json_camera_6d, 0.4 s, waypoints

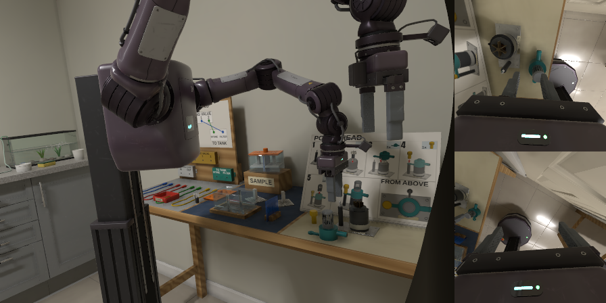R 262 -39 528, 9 98 15, -12 16 -98, 110. L 314 126 894, 10 98 14, -63 17 -75, 40. Base. Camera 412, -10 -98 -15
{"right": {"position": [0.262, -0.039, 0.528], "rotation": [0.988, -0.075, -0.131, -0.118, 0.161, -0.980], "gripper": 0.110}, "left": {"position": [0.314, 0.126, 0.894], "rotation": [0.767, 0.017, -0.641, -0.634, 0.174, -0.754], "gripper": 0.040}, "base": [0.000, 0.000, 0.000]}

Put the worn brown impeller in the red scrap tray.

{"right": {"position": [0.263, -0.038, 0.528], "rotation": [0.988, -0.075, -0.132, -0.118, 0.160, -0.980], "gripper": 0.110}, "left": {"position": [0.389, 0.107, 0.914], "rotation": [0.768, 0.022, -0.640, -0.633, 0.174, -0.754], "gripper": 0.040}, "base": [0.000, 0.000, 0.000]}
